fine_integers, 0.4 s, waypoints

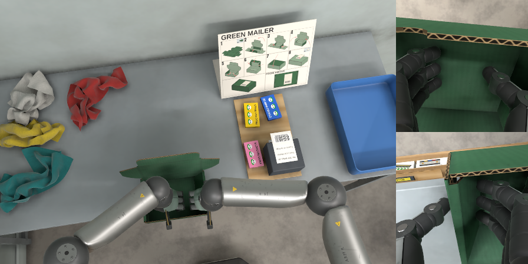R 512 46 40, 13 4 -99, 3 100 5, 31, tips 0 -23 144, 23 26 146, 0 26 146, -23 25 146. L 518 184 20, 0 -1 -100, 3 100 -1, 54, tips 0 36 145, 23 -35 147, 0 -35 147, -23 -34 147. Base. Camera 349 105 1302, 31 -6 -95, -17 -99 0
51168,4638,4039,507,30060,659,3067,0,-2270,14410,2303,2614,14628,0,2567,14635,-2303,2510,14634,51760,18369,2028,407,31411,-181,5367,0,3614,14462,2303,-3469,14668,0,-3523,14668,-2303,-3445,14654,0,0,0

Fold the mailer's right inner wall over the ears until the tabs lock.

51201,4319,3493,454,28907,512,1988,0,-1715,14306,2303,2060,14535,0,1937,14553,-2303,1957,14539,51540,18537,835,398,31446,-24,4162,0,3127,14398,2303,-3647,14768,0,-2823,14568,-2303,-3596,14721,6,-18,-4
